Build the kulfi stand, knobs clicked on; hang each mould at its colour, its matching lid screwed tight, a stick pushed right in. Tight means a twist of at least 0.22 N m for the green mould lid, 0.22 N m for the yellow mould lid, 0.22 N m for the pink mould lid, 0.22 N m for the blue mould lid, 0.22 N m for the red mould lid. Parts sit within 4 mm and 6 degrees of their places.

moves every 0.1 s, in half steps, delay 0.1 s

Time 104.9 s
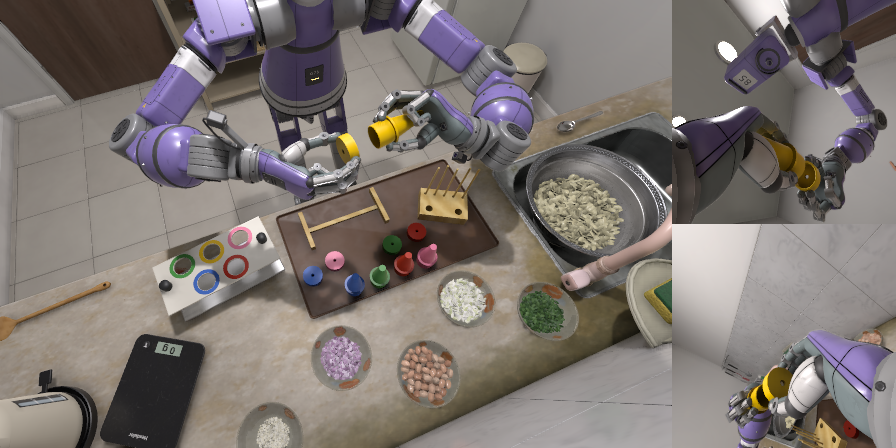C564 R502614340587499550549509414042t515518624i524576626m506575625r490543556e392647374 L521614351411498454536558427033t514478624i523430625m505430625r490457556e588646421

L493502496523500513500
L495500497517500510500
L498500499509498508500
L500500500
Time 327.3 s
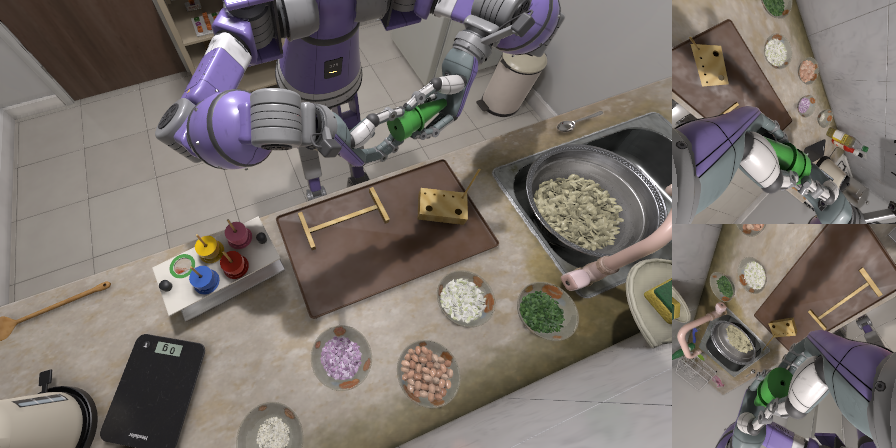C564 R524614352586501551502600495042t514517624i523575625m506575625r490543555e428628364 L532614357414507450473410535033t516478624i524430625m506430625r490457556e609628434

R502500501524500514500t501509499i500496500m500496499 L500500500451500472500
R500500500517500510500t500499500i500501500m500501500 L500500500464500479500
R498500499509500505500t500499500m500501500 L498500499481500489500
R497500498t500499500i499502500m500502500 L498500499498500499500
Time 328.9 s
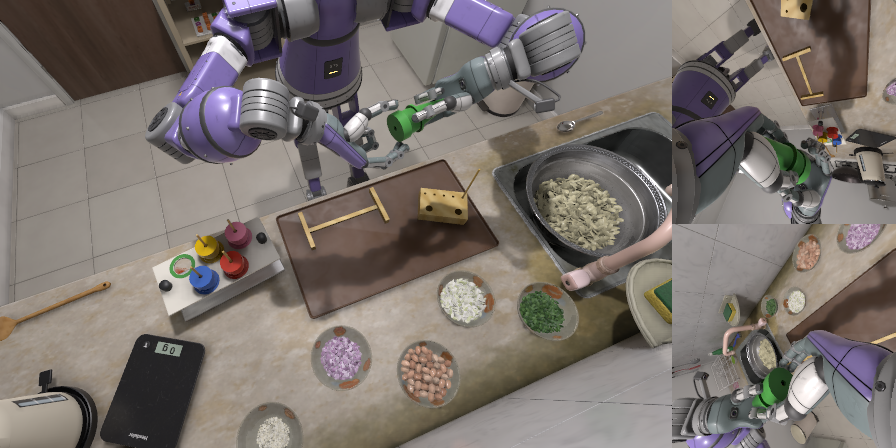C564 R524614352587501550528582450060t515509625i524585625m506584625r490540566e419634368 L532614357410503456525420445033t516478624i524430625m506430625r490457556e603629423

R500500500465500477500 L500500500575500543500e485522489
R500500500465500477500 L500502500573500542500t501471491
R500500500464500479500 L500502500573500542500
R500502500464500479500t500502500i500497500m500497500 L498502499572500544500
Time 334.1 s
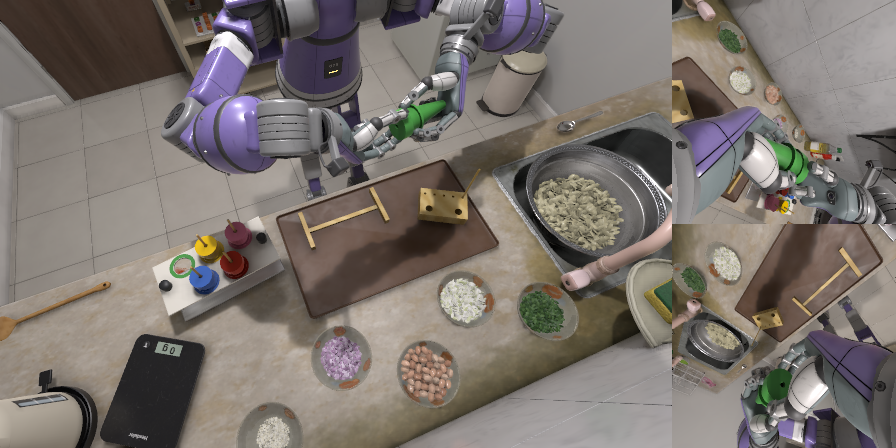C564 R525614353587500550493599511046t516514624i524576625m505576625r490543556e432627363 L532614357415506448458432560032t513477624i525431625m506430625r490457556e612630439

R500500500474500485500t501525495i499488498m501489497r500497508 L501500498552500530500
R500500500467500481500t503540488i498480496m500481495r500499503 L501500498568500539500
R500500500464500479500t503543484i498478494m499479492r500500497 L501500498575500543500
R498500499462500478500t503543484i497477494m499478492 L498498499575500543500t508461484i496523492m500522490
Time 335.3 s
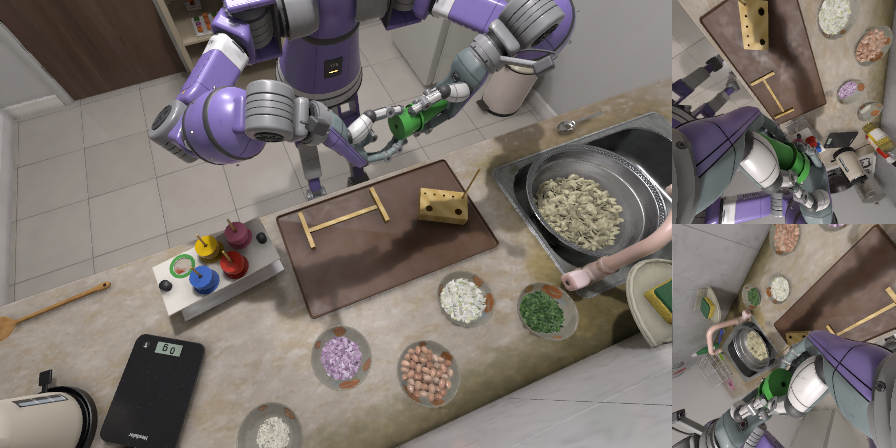C564 R525614353587500550517594470041t517518624i523574625m505575625r490542556e423631366 L532614357412506453501401485032t515477624i525430625m507430625r490457556e606627428

R502502501506500506500 L500500500488500493500
R501502503511500509500 L500498500476500486500
R502502504518500513500 L500498500462500478500
R502502504525500517500 L500498500449500468500
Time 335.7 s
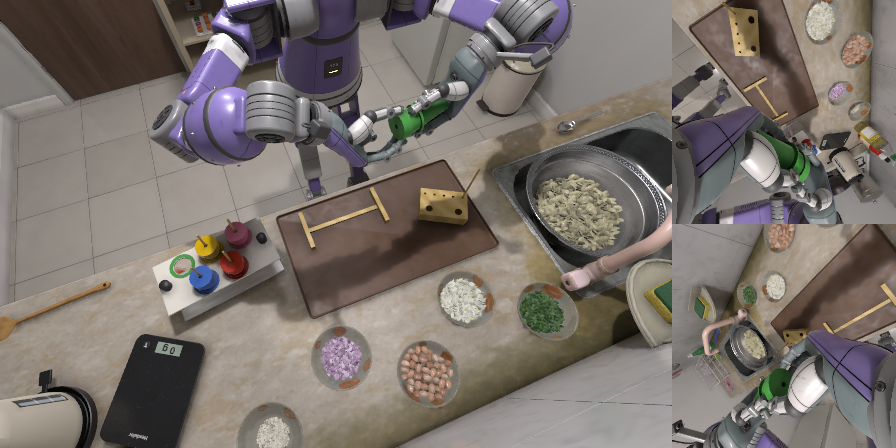C564 R525614352587500550514596475041t516518624i524574625m505575625r490542556e424631366 L532614357412506453495400498032t517477624i525430625m507430625r490457556e607627429

R502502504528500519500 L500498500445498466500
R501502503528500519500 L498500499444498468500m499520492
R501502503528500519500 L499500497444500468500e516504528
R501502503528500519500 L501500498446500469500
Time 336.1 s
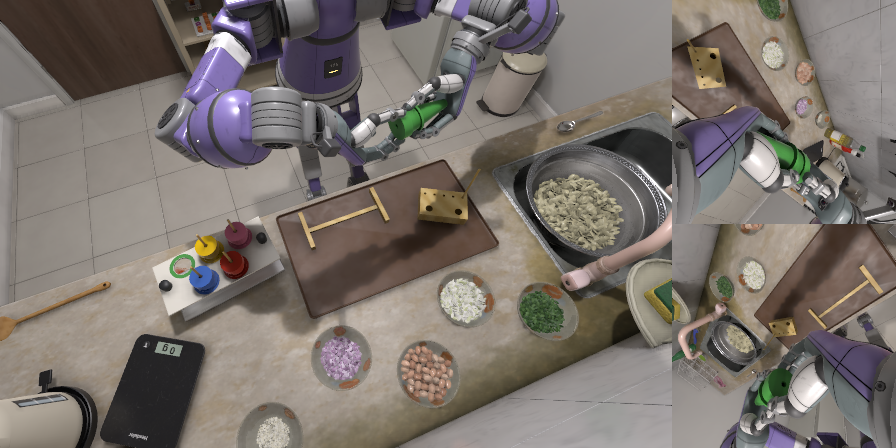C564 R525614353587500549502600495041t516518624i524574625m505575625r490542556e428628364 L532614357414506450472412537032t517477624i525430625m507430625r490457556e610628435

R502502504524500514500 L500498500455500474500
R502500504517498510500 L500498500467498481500
R501502503509498508500t501543483i498478494r499501500 L499500497483498490500
hold
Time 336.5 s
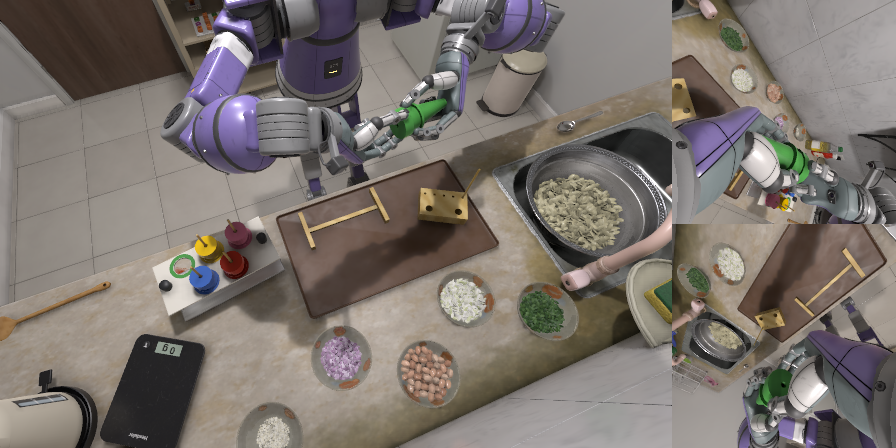C564 R525614353587500550494599511041t516518625i524574625m505574625r490542556e432627363 L532614357415506448458433561032t517477624i525430625m507430625r490457556e612629439

hold
hold
R501502503t501524495i499489498m500489497
Rt501500500i499500500m500499500
R500502500t500499500i500501500m500501500 Lt504460484
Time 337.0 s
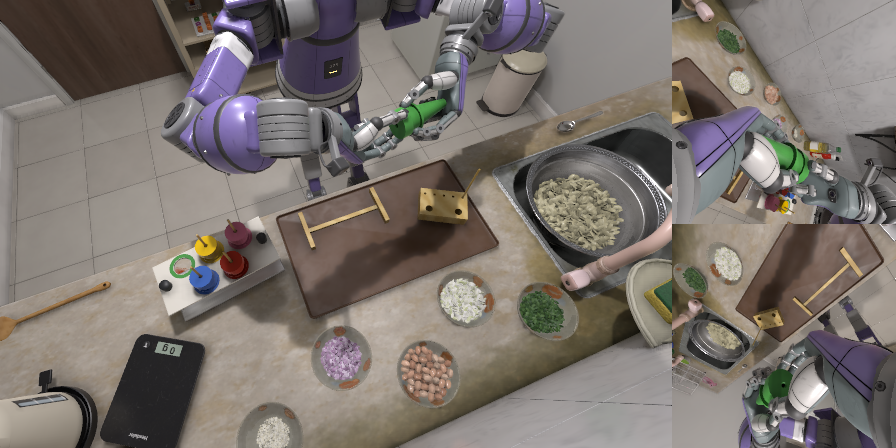C564 R525614353587500550493599511041t515517624i524573625m505575625r489543556e432626363 L532614357415506448458434562032t517477624i525430625m507430625r490457556e612630440

Rt500499500i500502500m500502500 L500500496504500500500
R500502500493500496500i500502500m500503500 L502502497518500508500
R501500503483500490500t500503500i499497500m501497500r501497510 L501502498533500519500
R499500502474500485500t499502500i499495500m501495500e475504507 L501500498552498530500
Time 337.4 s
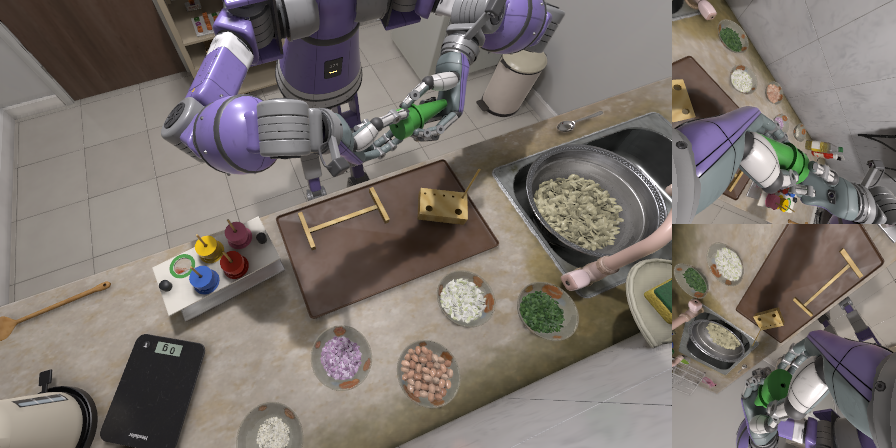C564 R525614352587500550494599509047t516514625i524575625m505577625r489543556e432627363 L532614357415506448460429558032t516477624i525430625m507430625r490457556e612629439

R500500500467500481500i500499500 L501500498569498540500
R500498500464500479500t498510499i499496499m500498499 L499500497575500543500
R500498500464500479500t500528494i499489497m500491497r500500498 L499500497573500542500
R500500500469500482500t502542487i498480495m499483494r500500497 L499500497562500536500
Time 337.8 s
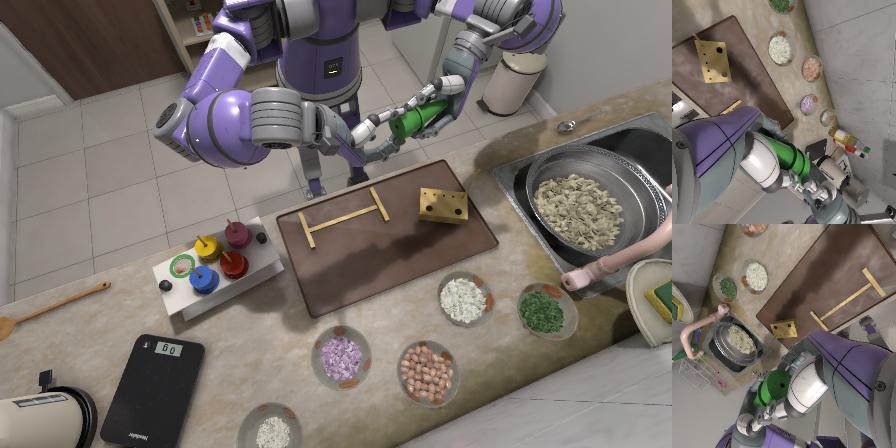C564 R525614352587500550507599487045t517514625i524574626m506574625r490540566e426629365 L532614357413506451482404520032t516477624i525430625m507430625r490457556e609627433

R499500502477500487500t503544484i498478494m499480492r500500497 L498500499545500526500
R499500502488500493500t502544484i497477494m499479492r500500497 L500500500524500514500
Rr500500497
Rr500500497
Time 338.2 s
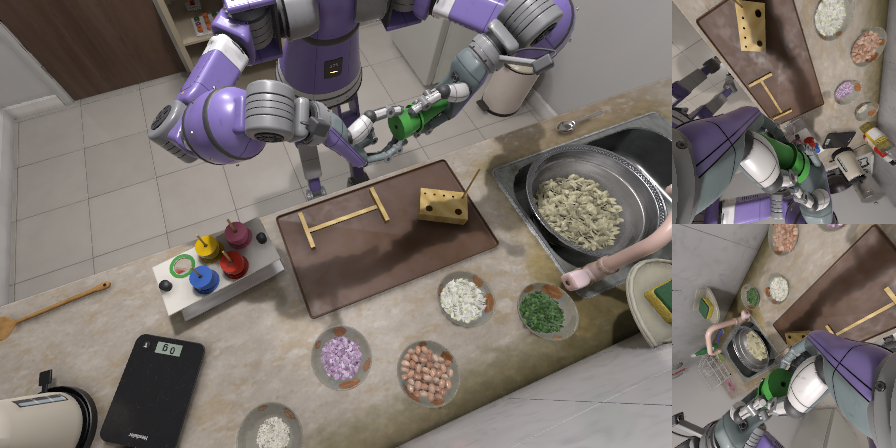C564 R525614352587500550517594470041t517517624i524574625m506574625r490540562e423631366 L532614357412506453501401486032t516477624i525430625m507430625r490457556e606626428

Ri498476493r500500497
R502502501502500501500 L500500500498500499500
R502502501507500504500r500501498 L500500500490500494500
R501500503511500509500 L500498500476500486500
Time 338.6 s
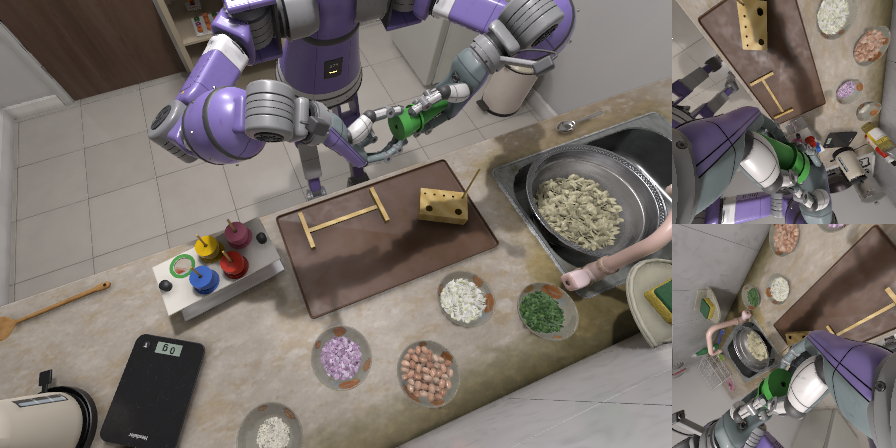C564 R525614352587500550517594470041t517517624i525574625m505574625r490540558e423631366 L532614357412506453501401486032t516477624i525430625m507430625r490457556e606626428

R501500503518500513500 L500498500460500477500
R501500503524500514500r500501499 L500498500450500471500
R501502503528500516500 L500500500444500468500
R502500501529500517500 L498500499444498468500
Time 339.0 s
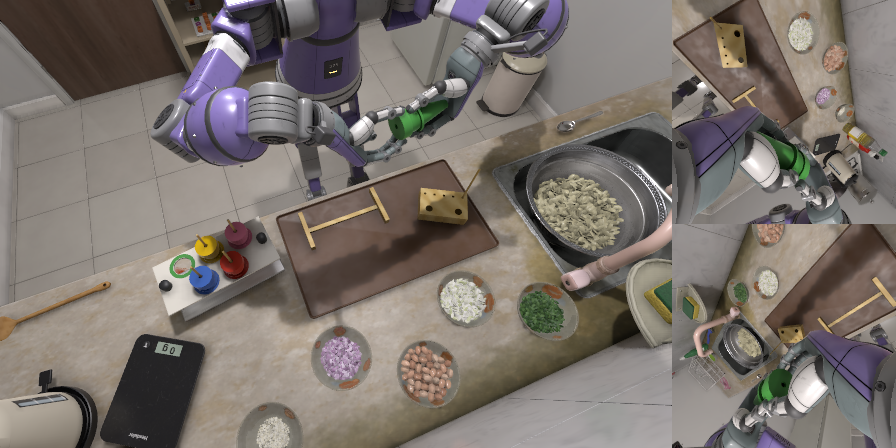C564 R525614353587500549509598483041t516517624i525573625m506574625r490541557e426629365 L532614357413507452486402513032t516477624i525430625m507430625r490457556e608627432

R502500501529500517500r499501499 L500500500444498468500e514502529
R501500503528500516500 L500500500446500469500
R501500503522498515500 L500498500455500474500
R501502503515498511500 L501500498469500482500
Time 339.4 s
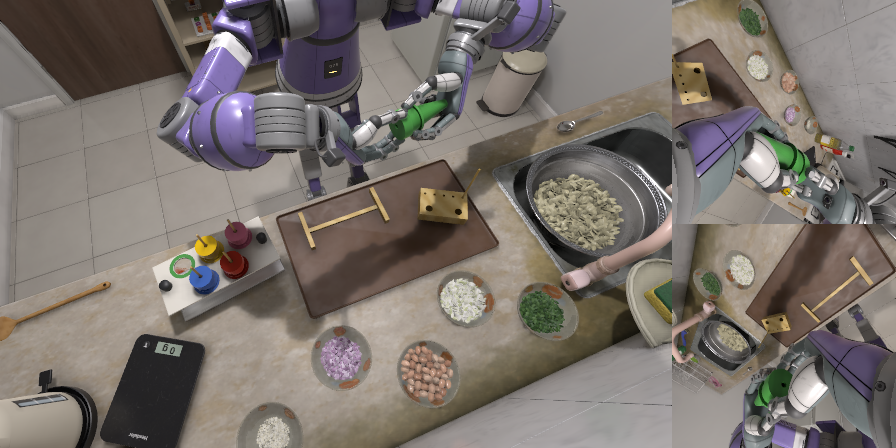C564 R525614353587500549497600504041t516517624i525573625m506574625r489543556e430627364 L532614357414506449464422551032t516477624i525430625m507430625r490457556e612628438

R502500501509500505500t505544483 L501500498483500490500
hold
R499500502
hold
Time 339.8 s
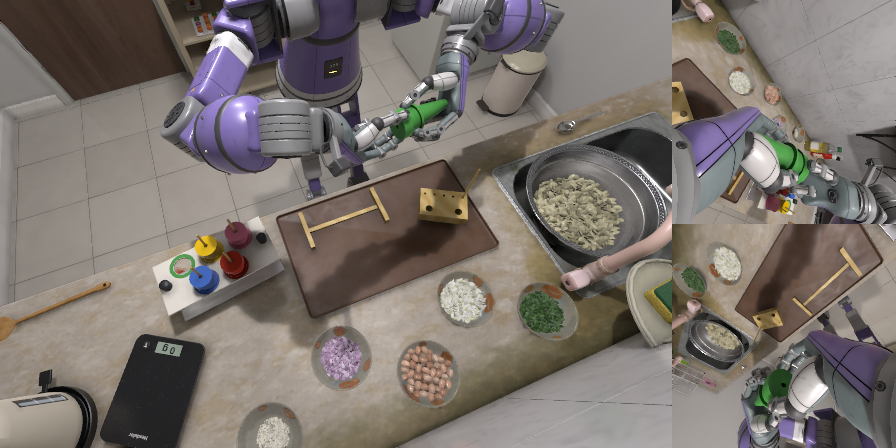C564 R525614353587501550493599512041t516517624i525573625m506574625r489543556e432626363 L532614357415506448458434562032t516477624i525430625m507430625r490457556e612630440

Rt503534490i497482496m500484495
Rt500512498i499494499m500494499
Rt499500500i500501500m500501500
Rt499499500i500501500m500501500
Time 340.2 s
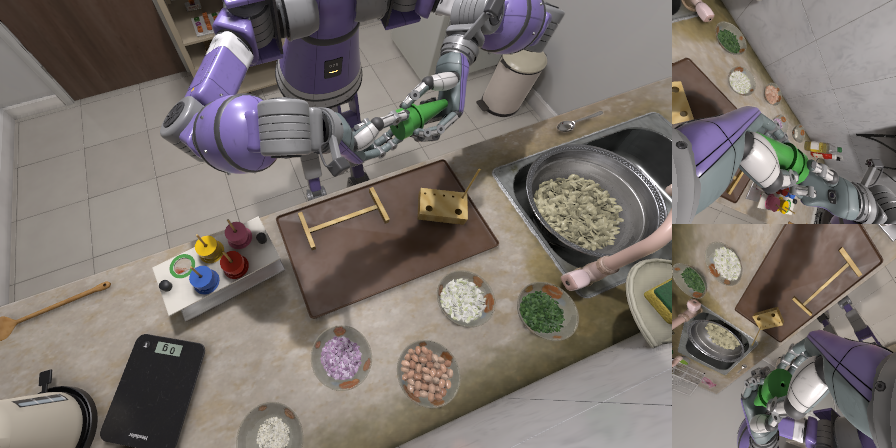C564 R525614353587501550493599512043t517516624i525574625m506574625r489543556e432626363 L532614357415506448458433562032t516477624i525430625m507430625r490457556e612630440

R498500499t500499500i500502500m500502500 L498500499503498502500
R498500499493500496500t500499500i500502500m500502500 L498500499516498509500
R500500500483500490500t499495500i500505500m500505500r500499502 L501500498531500518500
R500500500472500484500t498492499i499509500m500510500r500499505 L501500498552500530500
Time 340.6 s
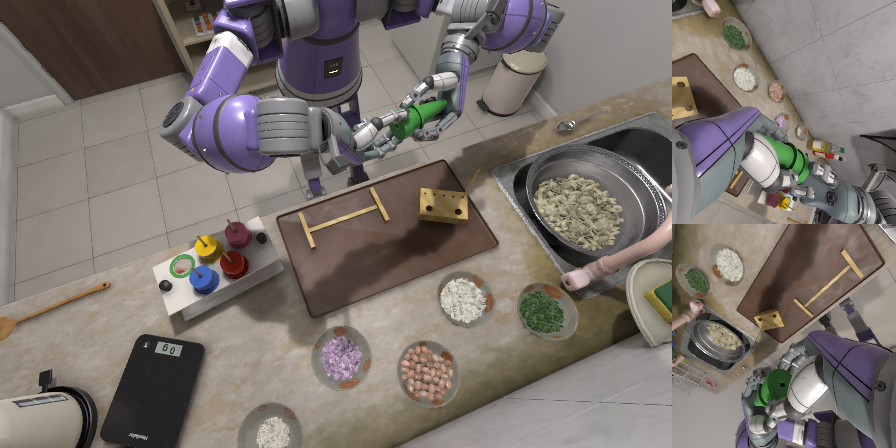C564 R525614353587501550495600508049t517513625i525576625m506577625r489543556e431626363 L532614357415506448461427556032t516477624i525430625m507430625r490457556e612629439

R500500500467500481500t498494500i499507500m500507500 L500500500568500539500
R498500499464500479500t499499500m500503500r501499506 L498498499575500543500t503461484
R498500499462500478500r501499505 L498500499576502544500
R500500500462500478500r500499504 L500500500575502543500
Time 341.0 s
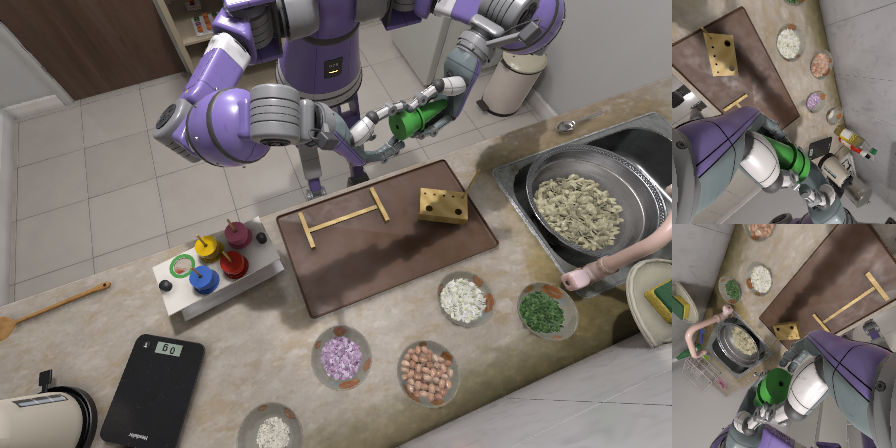C564 R525614353587501550509598483062t515507624i524584625m506585625r490541562e426629365 L532614357413506451486402511032t516477624i525430625m507430625r490457556e609626433

R501500498464500479500t500502500 L501500498573500542500
R500498500464500479500r500500501e471514514 L501500498573500542500
R500498500465500477500 L500502500575500543500
R500500500465500477500 L498502499573500542500
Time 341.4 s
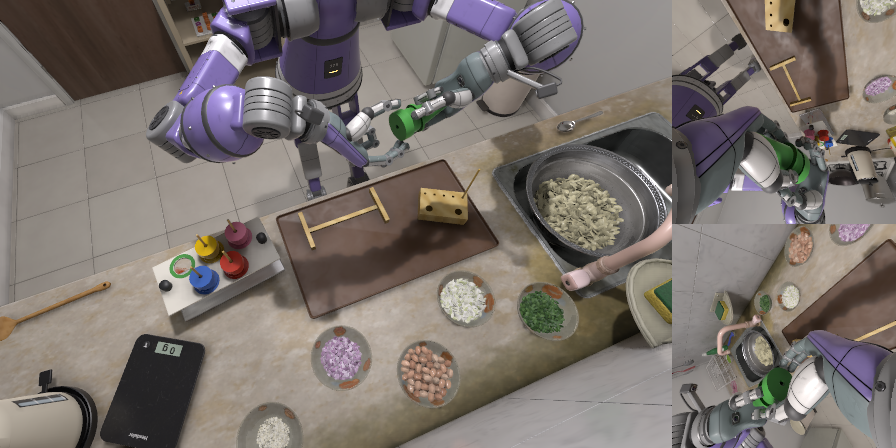C564 R525614353587501550524587456060t516509624i524584625m506584625r490541565e421633367 L532614357411504455518412457032t516477624i525430625m507430625r490457556e604627425

R500500500464500479500 L498502499575500543500
R500500500464500479500 L500500500573500542500
R500500500462500478500t499503500i500497500m500497500 L500500500574500545500
R500500500462500478500t499505500i500495500m500495500 L500502500574500545500e492536498
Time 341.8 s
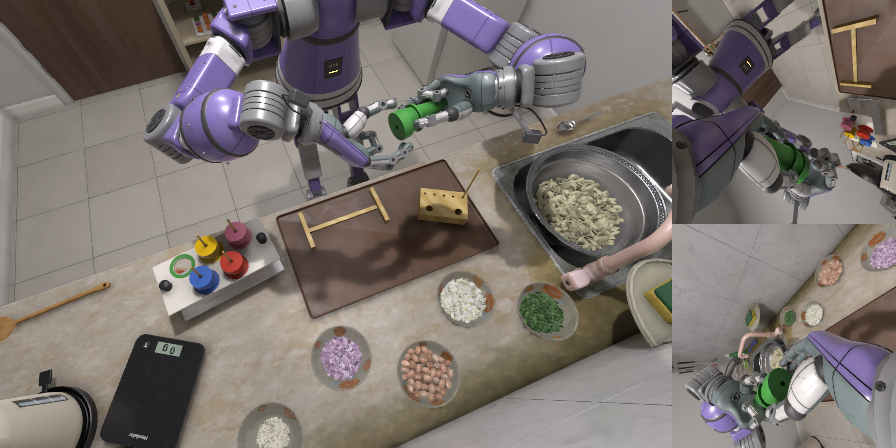C564 R525614353587501550537566435060t516509624i524584625m506584625r490541565e416638370 L532614357410501456539457419032t516477624i525430625m507430625r490457556e600632421

R500500500465500477500m500495500 L500502500574500545500
R500500500465500477500t500504500i500495500m500495500 L500502500575500543500
R500498500465500480500t500504500i500495500m500495500 L499500502571500541500
R500500500471500483500t500504500i500495500m500495500 L500500500558500536500
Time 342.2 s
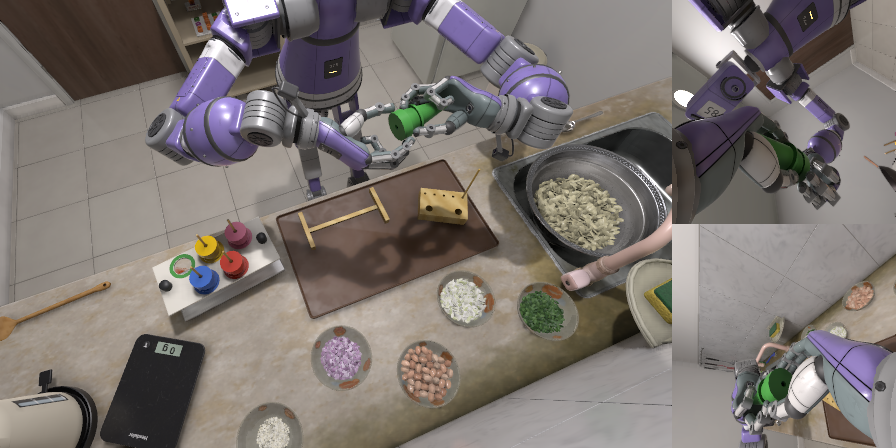C564 R525614352587500549545539420048t515515624i524578626m506578625r490541565e413644374 L532614357411497455543521412032t516477624i525430625m507430625r490457556e599640422

R500500500479500488500t500499500i500495500m501500500 L500500500541500526500
R500500500491500492500t500507499i499496499m500497499 L500502500523500513500
R500500500498500496500t501525495i498489498m500489497r500500498
Rt503540488i498482496m499481494r500500497 L500500500
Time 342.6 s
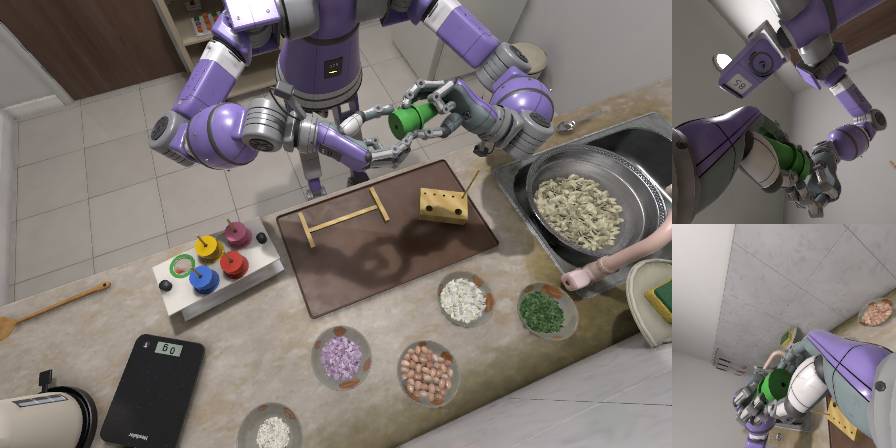C564 R525614352587500549548525416045t516516624i524575625m506576625r490541565e412648376 L532614357411495454538549422032t515477624i525430625m507430625r490457556e599647425

Rt503543485i498479495m500479493
Rt503543484i498477494m500478492r500500497 L500500500496500500500
R502502501507500504500r500500497e497488498 L500500500486500492500
R502502501514500508500t504543484 L500500500474500485500
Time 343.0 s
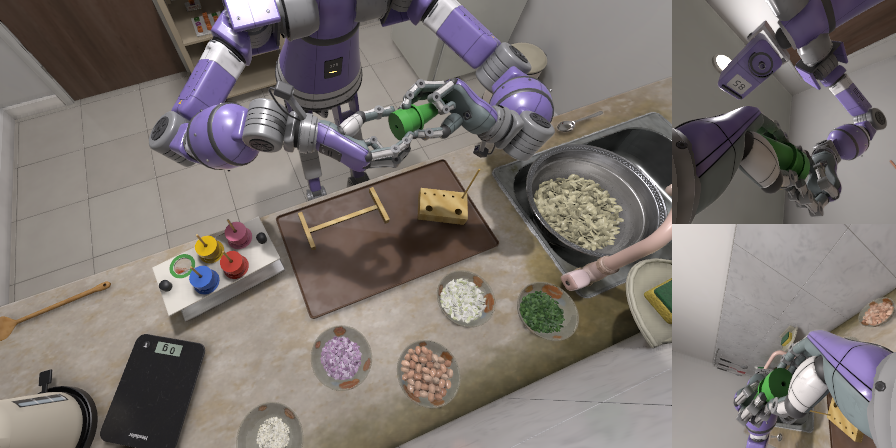C564 R525614352587500549548525416041t515518624i525574625m506575625r490541562e412648376 L532614356411494454538547421032t515477624i525430625m507430625r490457556e599647425

R502500501523500513500m499477492r500501497 L499498502457500475500
R500502500527500518500 L500500500444500468500
R500500500528500519500 L500498500441500466500
R500500500531500518500r500501498 L498498499438500464500
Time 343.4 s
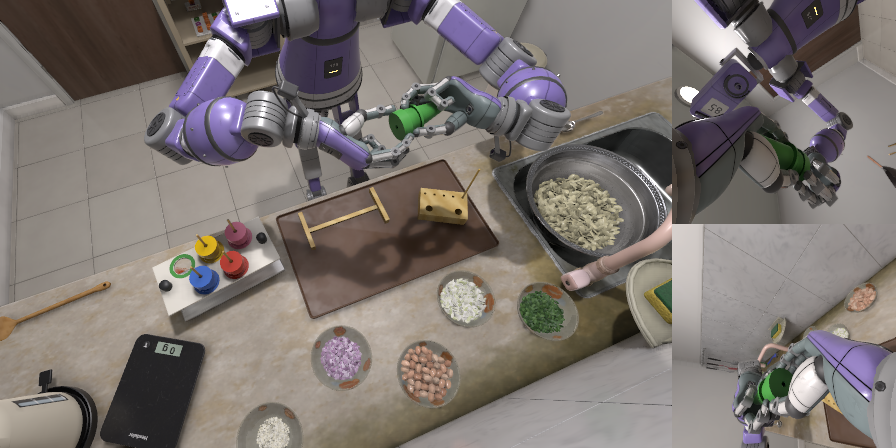C564 R525614353587500549544543422041t513518624i525573625m506575625r490542558e412644374 L532614357411496455544510411032t517477624i525430625m507431625r490457556e598642422

R500500500531500518500 L500498500439500462500
R501500503529500517500t511543484r500501498 L500498500442500464500
R500500500490500494500 L500500500521500512500t496460484
Rt515542484m499475491 Lt493461484
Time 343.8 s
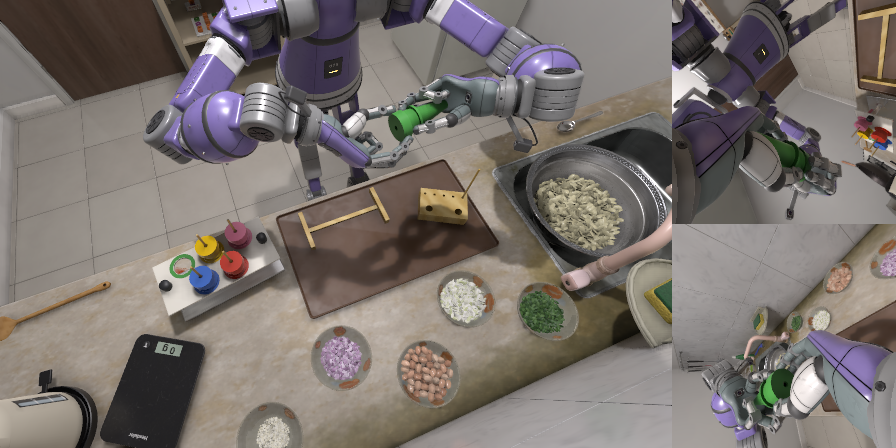C564 R525614353587500549539561431041t508519624i526573625m506576626r490543556e415639371 L532613357410499457541467415031t524477624i524430625m506432625r490457556e599634420

hold
hold
hold
R502500501505500503500 L500502500493500496500
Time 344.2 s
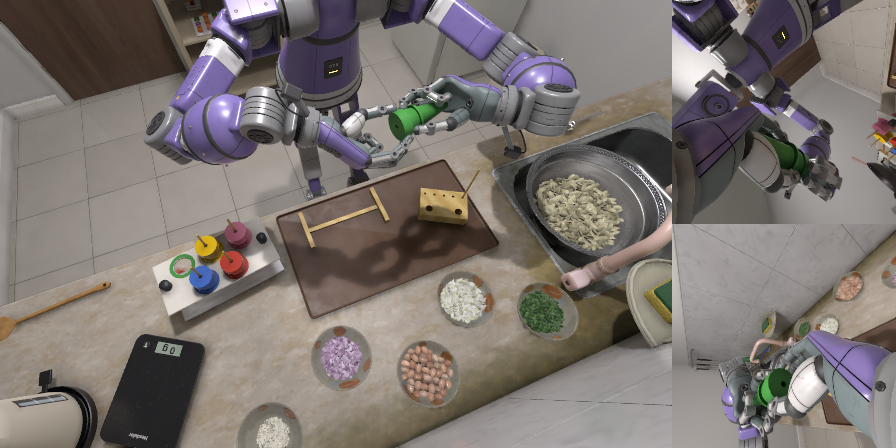C564 R525614352587500549542553426041t516517625i525573625m506574625r490543556e414642373 L532614357410498456544488411032t518477624i524430625m507431625r490457556e598637420

R503500499510500506500 L501502498486500492500
Rt508544483i496477493m499478491 L500502500488500493500
hold
L500500500t496460484
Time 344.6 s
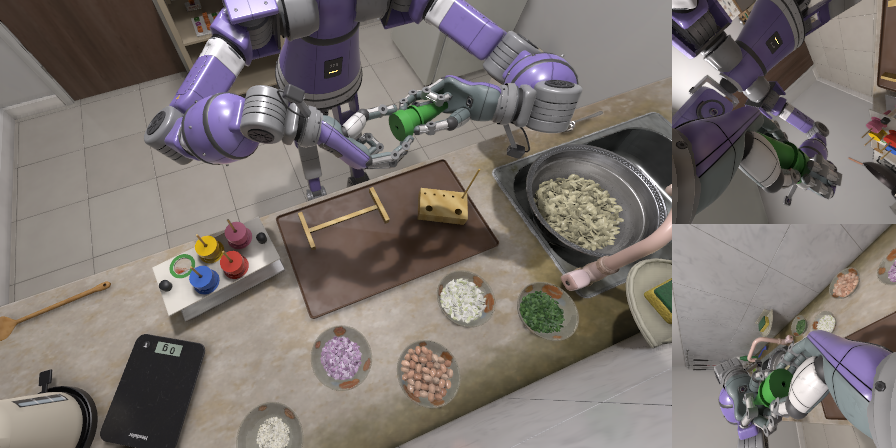C564 R525614352587500549541557428041t513518624i526573625m506575625r490543556e414641372 L532614357410498456543481412032t519477624i524430625m506431625r490457556e598636420

hold
R502500501500500500500t509534490i496483496m500482495
R502500501490500494500t503512498i499494499m500494498
R499500502479500488500t500499500i500501500m500501500
R499500502484500491500t500499500 Lt496460484
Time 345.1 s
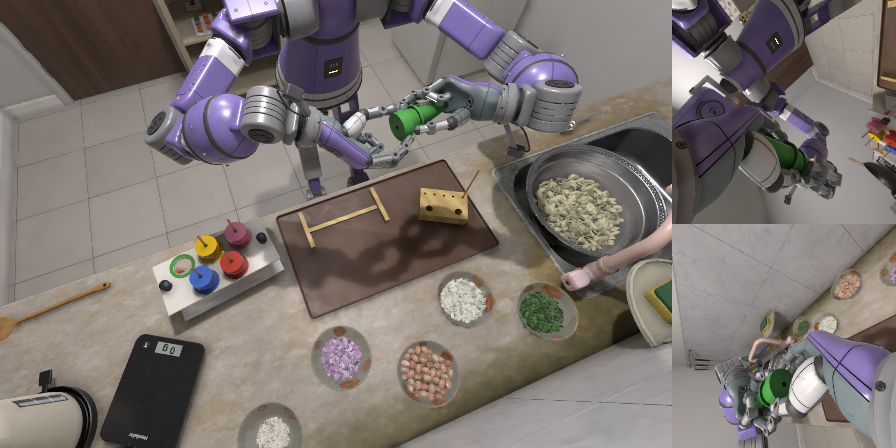C564 R525614352587500549542553426042t512517624i525573626m506575626r490543556e414642372 L532614357410498457543481412032t518477624i524430625m506431625r490457556e599636420

R500502500495500497500t501499500i500502500m500501500
Rt501499500i500502500m500502500
Rt502495500i500505500m500505500r500499502 Lt504461484i496522492
R495500497500500500500t503491500i499510500m500510500r500499505 L504500505t509461485i496520493
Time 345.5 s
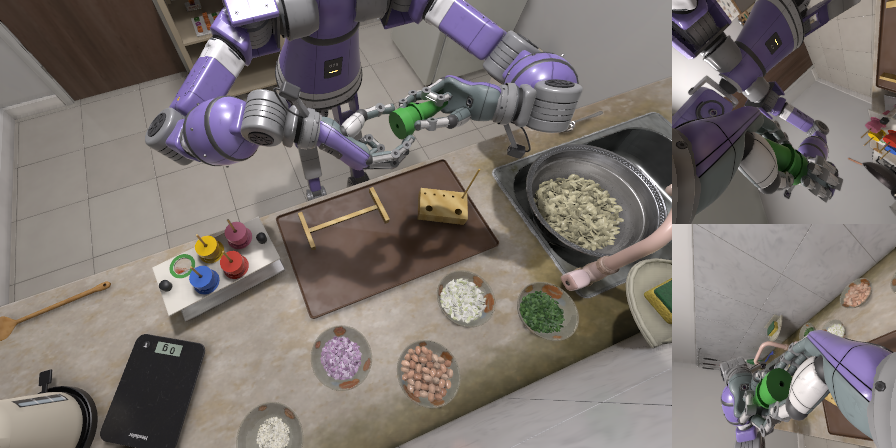C564 R525614353587500550544545423048t512514624i526576626m506577625r490543556e413643373 L532614357410498456543480412031t507477623i525432625m507429625r490457556e598636420

R488498493t504491500r500499505 L509500508
R486498492t502497500i499505500m500504500r500499506 L516500509t512461485m499522491
R488500493t500501500i499501500r500499505 L517500510
R491502495t500503500r500499504
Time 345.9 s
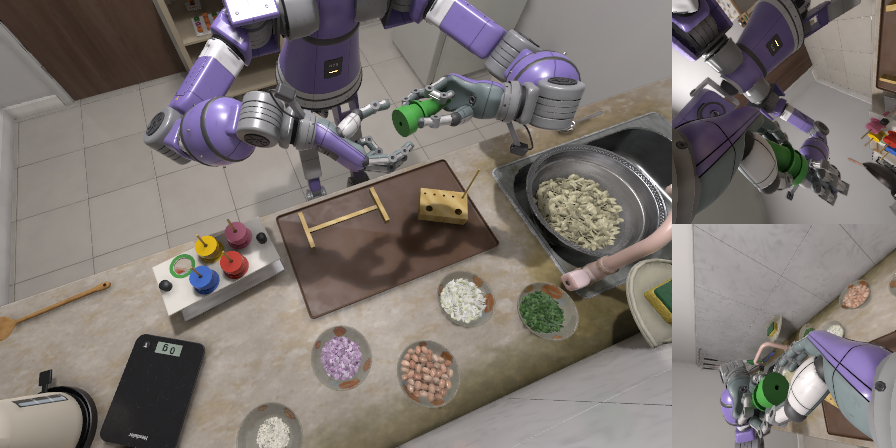C564 R523614352587500550544545423065t515505624i525585626m506586626r490541562e412643374 L534614358410498456543480412031t508477623i524432625m507429625r490457556e600636422

hold
L500500500t509460484i496522493m498521491
Rr500500501
hold
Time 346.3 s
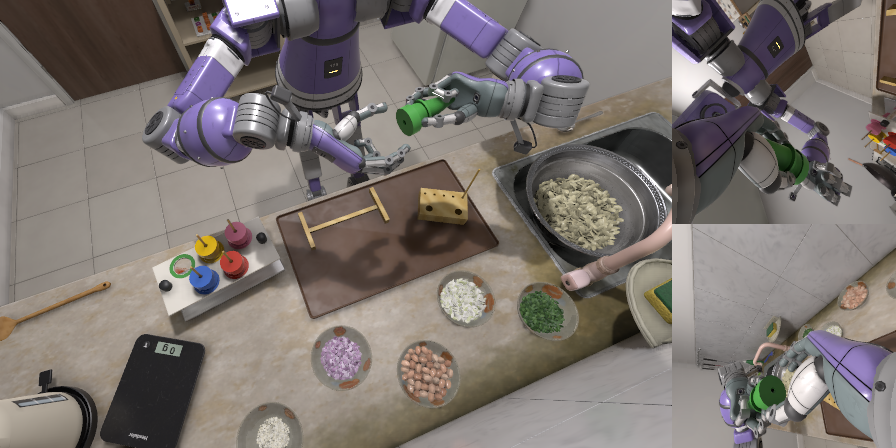C564 R522614351587500550544545423063t515508624i524585626m506586626r490540565e412643374 L535614359410498457543480412032t511477624i524431625m508430625r490457556e600637422

Rt500498500i499503500m500494498
Rt500492501i496510501m499478490
Rt500485500i494516499m499465472
Rt500483499i494516498m500467458
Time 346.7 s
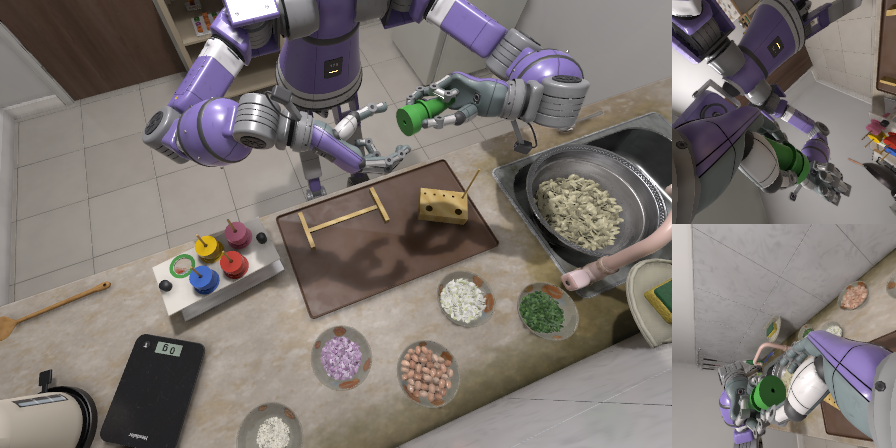C564 R522614351587500550544545423063t515505625i523590626m505577622r490540566e412643374 L536614359410498456543480412032t514478624i523431625m507430625r490457556e600637422

Rt500488498i498510498m499483465
Ri498505499m501494482
Ri497501500m501498493
Rm501499495
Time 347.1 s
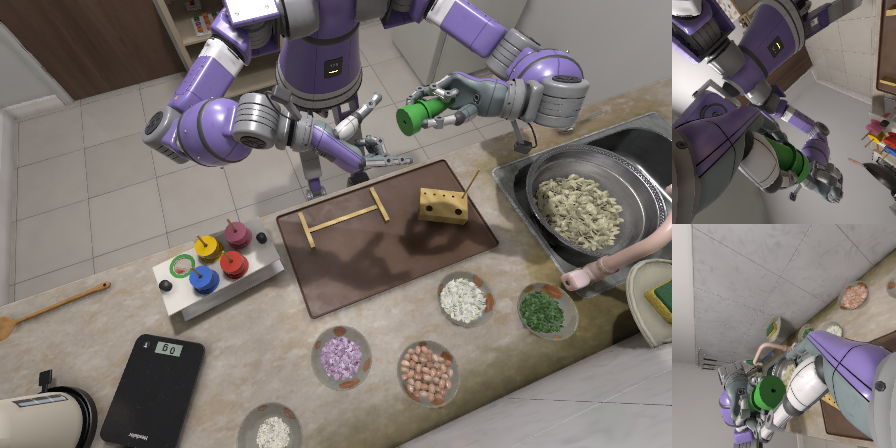C564 R522614351587500550544545423072t515488623i518606624m505545579r490540566e412643374 L536614359410498456543480412032t514478624i523431625m506430625r490457556e600637422

Rt500503501i498497501
R508506502496498502500t500508501i499493501m500500498 L511500502496498495500
R519512504491494504500t500511501i500488501 L526500503491496492500
R533522507483490506500t500512500i500488499 L549498507481494485500t507460484i497523492
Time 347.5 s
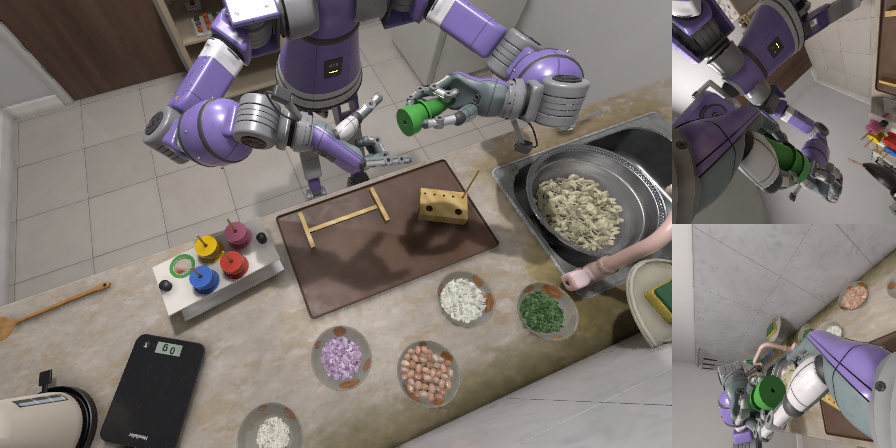C564 R523615351587501550544545422066t515491624i515602625m506544575r490540566e412643374 L536614359410499456543478412032t514478624i523431625m506430625r490457556e601636423

R546534512473486510500t500510497i500488492 L570498510473492478500
R557542517465480512500t500511491i500487484 L589498514466490471500
R568550518462476515500t501512483i501489484 L600500514461488468500
R570550519458476517500t501509486i502490491 L604498516459488467500
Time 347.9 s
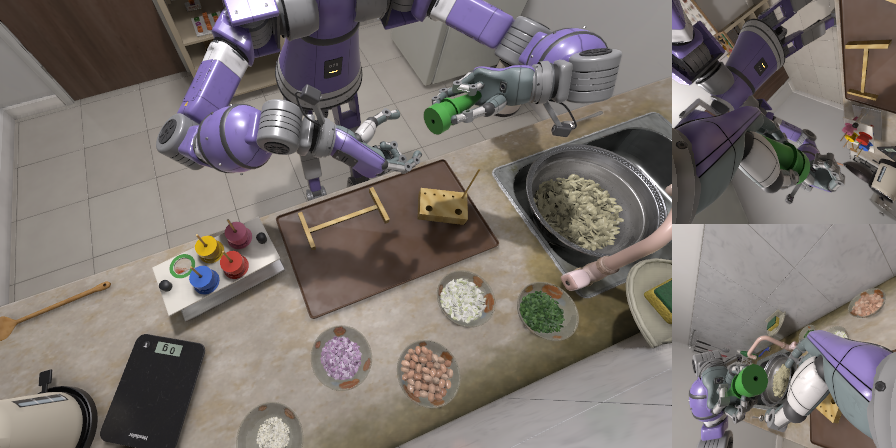C564 R532622354580517558550533420041t515507621i515583617m506544575r490540566e421645370 L550614361413503451543456421032t517478624i523431625m506431625r490457556e606632429

R569550521457474519500t501510491i502490497 L606498517459488467500
R567546520457472519500t500511497i501489500e568484479 L604498516458488464500t503459483
R565546519458472517500t501510499i501490500e568482482 L602500515460486465500
R562544520458474517500t501509499i501495500 L602500515459488467500
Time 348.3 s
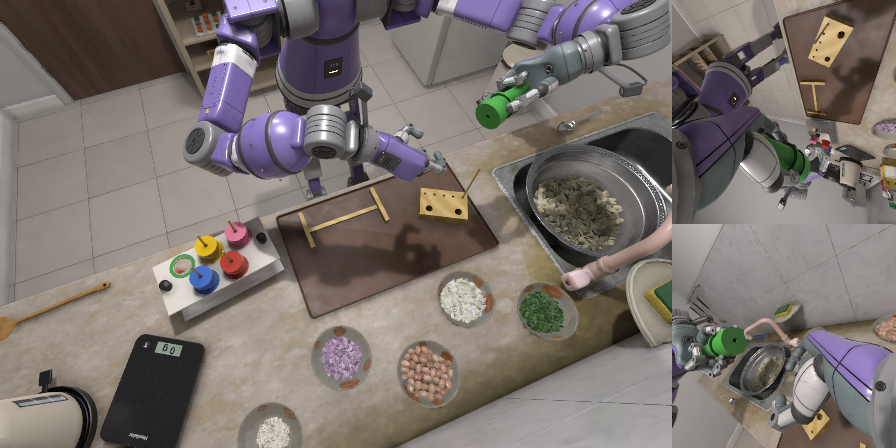C564 R546634358563546562563516424021t517520607i517569608m506544575r490540566e436644365 L574614364419507441534424444032t517478624i523431625m506431625r490457556e613627440

R562544520455472518500t501506500i501496500 L602500515459488467500
R560540520458472517500t500505500i500498500 L591500515464488470500t502460483
R560542520458472517500t500499499i501494498m500500499r500500499 L575500513470490476500
R558540519458472517500t500497500i500499500m501500500r500499500 L553500508478494483500
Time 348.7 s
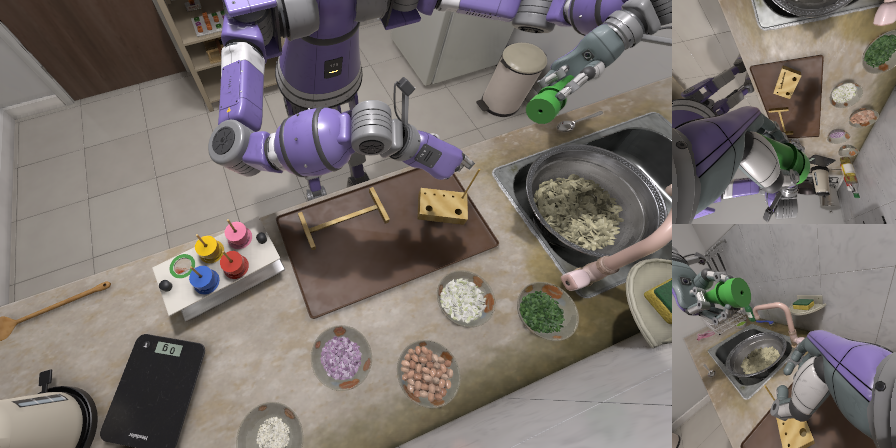C564 R559644362543572555577503436008t518530607i518563608m506544574r490540566e451640363 L596614367427507432517406472032t517478624i523431625m506431625r490457556e617626452

R557540521457472519500t500500499i500499499m501500500 L535500504486496488500
R555540520457472519500t501508497i501494497m500500498r500500498 L517500503
R553538521458472517500t500501500i499501500m499500500r500501500 L504500500498498499500
R554538522458470517500t500500501i499503501 L500500500500498500500
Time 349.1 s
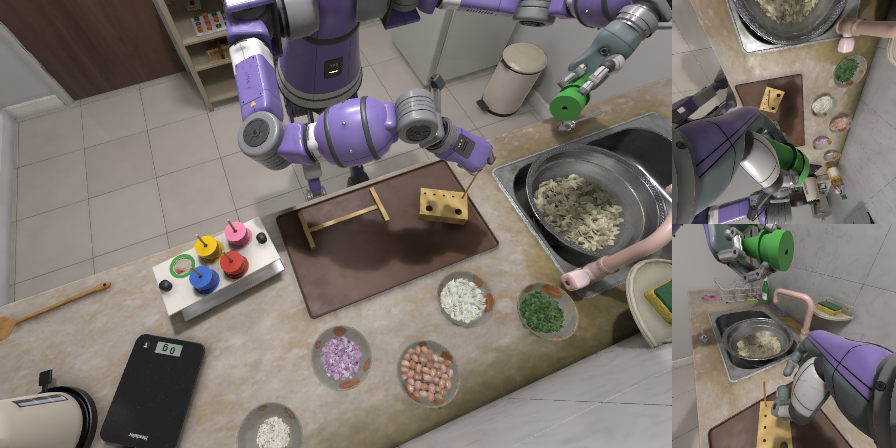C564 R570654366521591536589497455006t518531605i519559606m507544574r490540566e467635364 L604614368430506429509402484032t516478624i523431625m506431625r490457556e618626457

R552540523460470518500r500500501
R546536520462474518500e563472522
R539528516467480513500e551466520 Lt502460484
R528520511476484509500e536470514 L498500499
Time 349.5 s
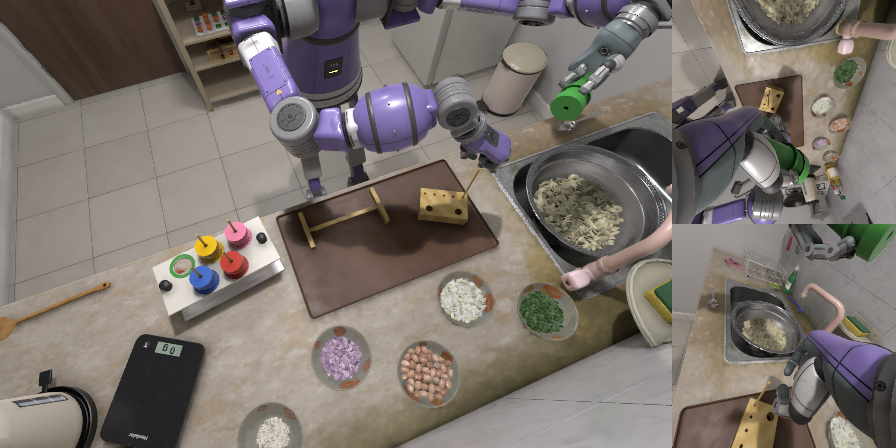C564 R581663369503600509597499476007t518531606i518562607m506544574r490540566e482630368 L604614368430506429509402484032t516478624i523431625m506431625r490457556e618626457

R517514507485490505500e522480510 Le501496503
R507506504e509490505
hold
hold
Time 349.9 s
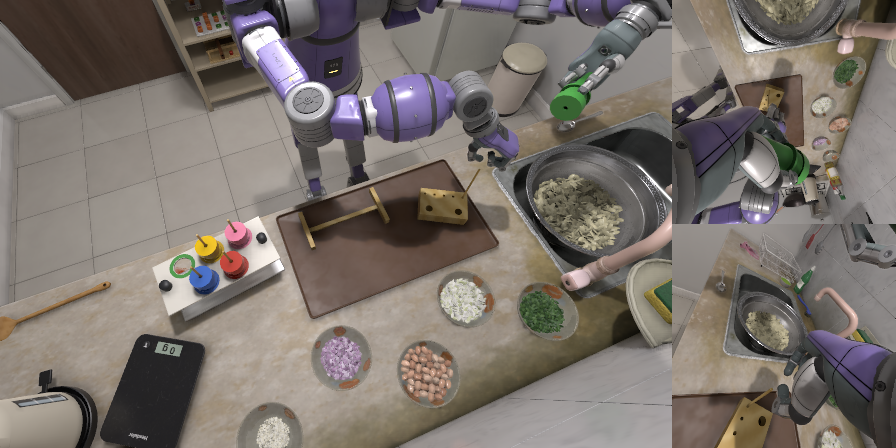C564 R585666370498600497599502484007t518531606i518562607m506544574r490540566e488625370 L604614368430505429509402484032t515478624i523431625m506431625r490457556e618625457

R500500500500500500500
hold
R500506500
R500512500e497494498
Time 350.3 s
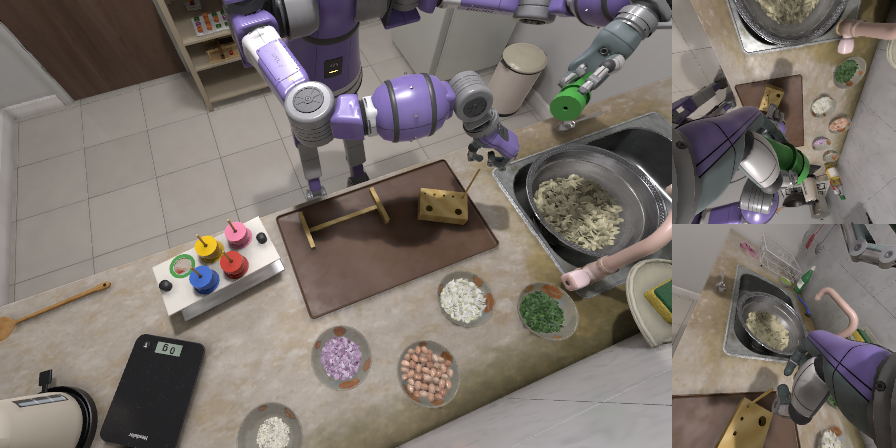C564 R585666371498600497599502484007t518531606i518562607m506544574r490540566e488625370 L604614368430506429509402484032t515478624i523431625m506431625r490457556e618626457

R498522499e496492495
R498530499e497502498
R498540499e498516499
R498542499498498499500t500503500i500498500
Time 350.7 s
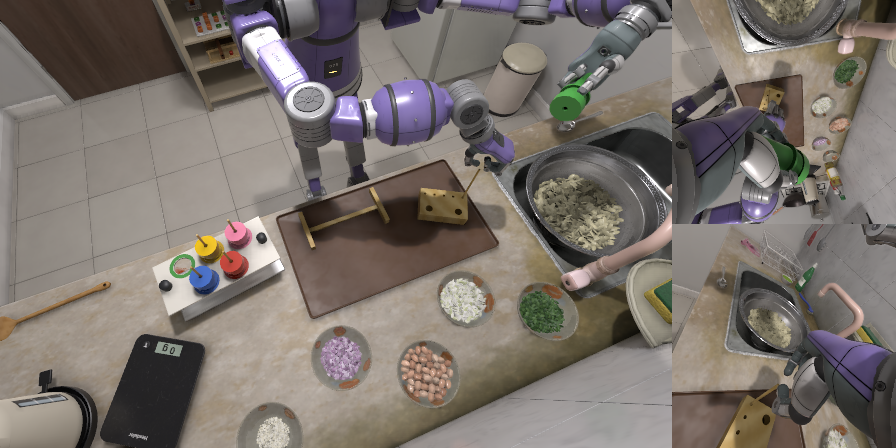C564 R585671371498600497599502484007t518531606i518562607m506544574r490540566e487625370 L604614368430506429509402484032t515478624i523431625m506431625r490457556e618626457

R497542498t500505500i501496500
R501528498i501495500
R500518500t500503500i500495500
Ri500495500
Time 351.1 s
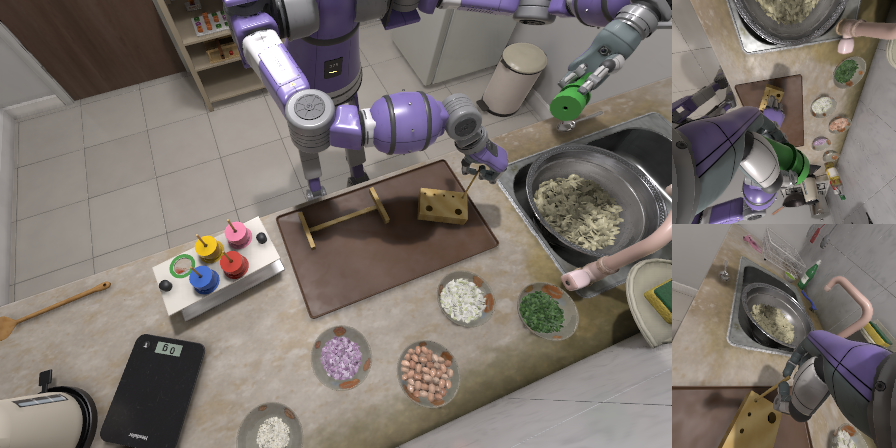C564 R585679370498600496599502485001t518535606i519558608m506544574r490540566e487629370 L604614368430506429509402484032t515478624i523431625m506431625r490457556e618626457

Rt500501500i500495500
Rt500502500i501495500
Rt500503500
Rt500500499i500499499
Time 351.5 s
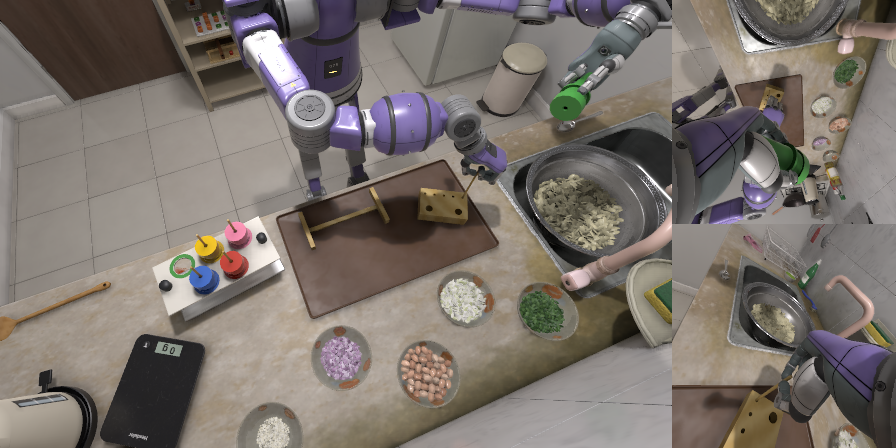C564 R584680370498600496599502485000t518537607i519554608m506543574r490540566e487630370 L604614368430506429509402484032t515478624i523431625m506431625r490457556e618626457

Rt500503497i500497497m500500498r500500498
Rt501505496i501495496m500500497r500500497
Rm500500497r500500497
Rt501505498i501494498m500500497r500500497
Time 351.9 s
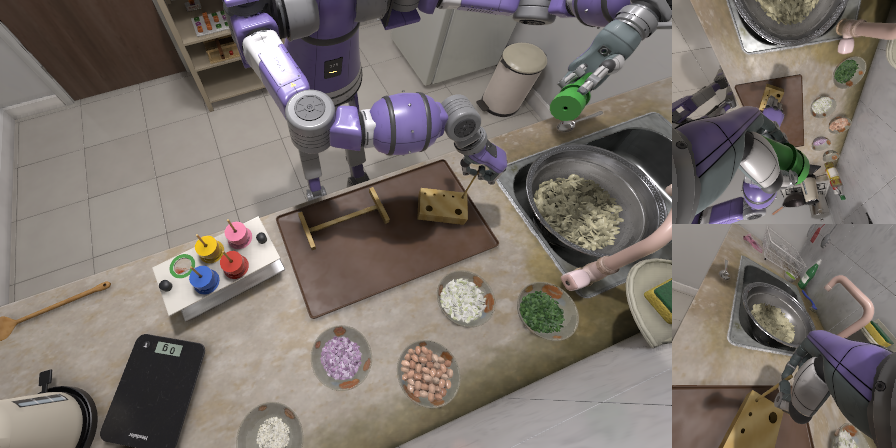C564 R584680370498600496599502485000t518537605i519553607m506544572r490540564e487630370 L604614368430506429509402484032t515478624i523431625m506431625r490457556e618626457

Rm500500497r500500497
R500494500m500500497r500500497
R500484500i501495497m500500497r500500497
R500466500
